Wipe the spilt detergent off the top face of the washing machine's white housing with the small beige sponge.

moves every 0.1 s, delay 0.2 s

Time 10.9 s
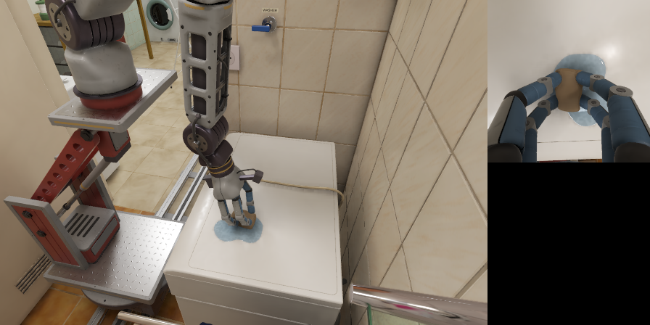C539 R492643372528596493476500403019t518483647i518518648m482518649r482481649e478488374

R486501495
R484501493
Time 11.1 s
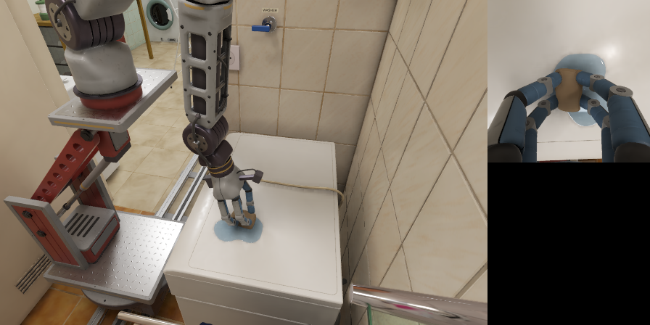C539 R491643372528596493476500403019t518483647i518518648m482518649r482481649e477488373

R484501489
R486501485
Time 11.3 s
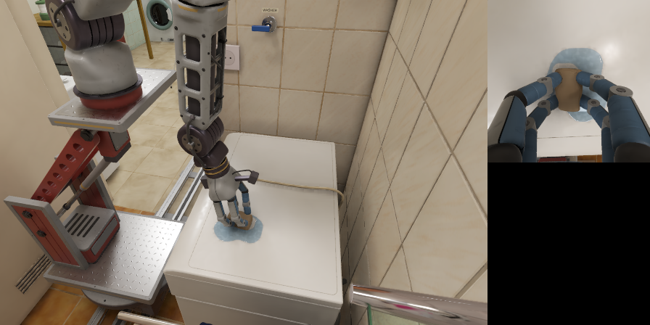C539 R489643371528596493476500403019t518483647i518518648m482518649r482481649e476488371

R491501483
R496501482
